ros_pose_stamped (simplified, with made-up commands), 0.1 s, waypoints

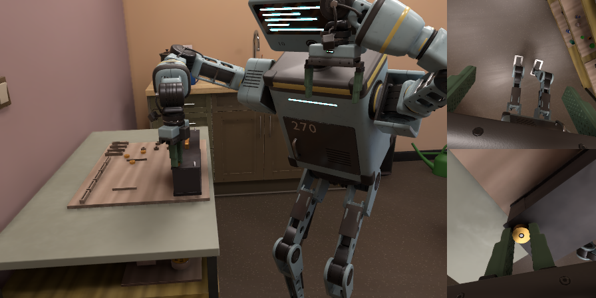R 538 -263 127, 0 0 -100, -95 -32 0, 20. L 400 161 354, 0 0 -100, 0 -100 0, 110. Base. Camera 1254 519 546, -72 -60 -34, -63 78 -3
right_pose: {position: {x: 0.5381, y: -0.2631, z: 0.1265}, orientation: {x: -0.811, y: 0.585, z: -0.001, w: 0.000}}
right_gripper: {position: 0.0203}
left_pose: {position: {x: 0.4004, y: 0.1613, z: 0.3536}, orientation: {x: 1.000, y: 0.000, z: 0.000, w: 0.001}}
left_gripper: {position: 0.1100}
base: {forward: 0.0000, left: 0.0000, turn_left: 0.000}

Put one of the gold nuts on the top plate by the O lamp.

right_pose: {position: {x: 0.5389, y: -0.2630, z: 0.1249}, orientation: {x: -0.654, y: 0.757, z: -0.001, w: 0.000}}
right_gripper: {position: 0.0000}
left_pose: {position: {x: 0.4008, y: 0.1613, z: 0.3539}, orientation: {x: 1.000, y: 0.000, z: -0.001, w: 0.001}}
base: {forward: -0.0004, left: -0.0003, turn_left: 0.000}
